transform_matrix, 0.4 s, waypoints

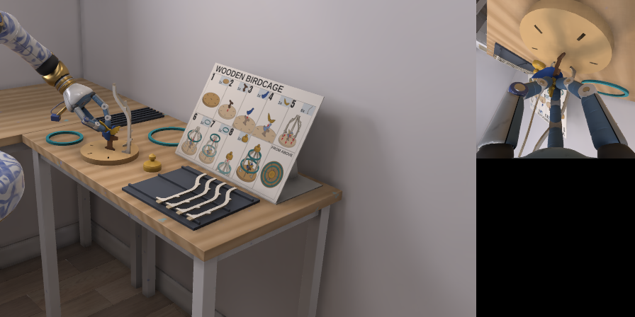R 565 282 885, 39 -66 -64, 87 49 3, 5, tips 0 -14 148, 8 4 147, -7 4 147. Base. Camera -170 -1206 1478, 60 70 -38, 78 -63 6
matrix: -0.296 0.873 0.389 0.565 0.574 0.487 -0.658 0.282 -0.764 0.028 -0.645 0.885; gripper: 0.005; thumb: 0.000 -0.014 0.148; index: 0.008 0.004 0.147; middle: -0.007 0.004 0.147
base: 0.000 0.000 0.000

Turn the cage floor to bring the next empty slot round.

matrix: -0.319 0.867 0.384 0.565 0.557 0.499 -0.664 0.284 -0.767 0.002 -0.642 0.884; gripper: 0.000; thumb: 0.000 -0.006 0.144; index: 0.006 0.003 0.146; middle: -0.007 0.004 0.146
